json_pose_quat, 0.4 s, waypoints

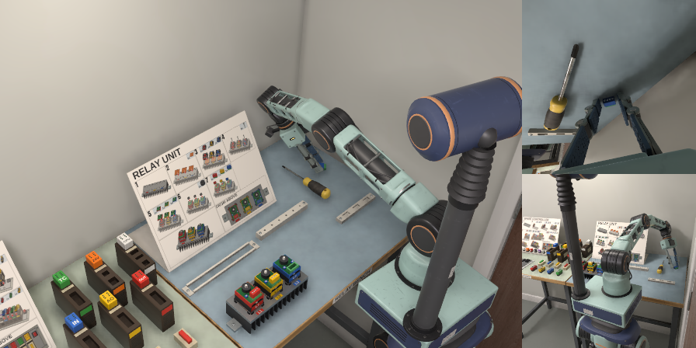R 600 -168 25, -39 -42 -82, 74 -67 0, 38. Base. Camera -537 1030 1382, 58 -49 -65, -62 -78 4
{"arm": {"position": [0.600, -0.168, 0.025], "rotation": [0.121, 0.873, 0.385, -0.275], "gripper": 0.038}, "base": [0.000, 0.000, 0.000]}

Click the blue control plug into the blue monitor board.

{"arm": {"position": [0.601, -0.168, 0.023], "gripper": 0.015}}
